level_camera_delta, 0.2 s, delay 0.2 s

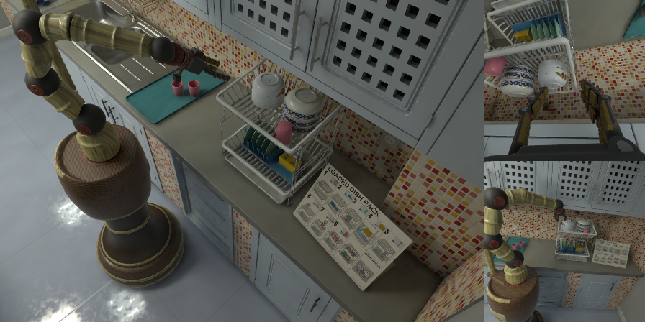R -82 893 1132, 64 65 42, -56 1 83, 74. Base. Camera 1424, 0 79 61, 100 0 0

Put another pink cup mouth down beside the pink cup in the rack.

R500500501 B465577499
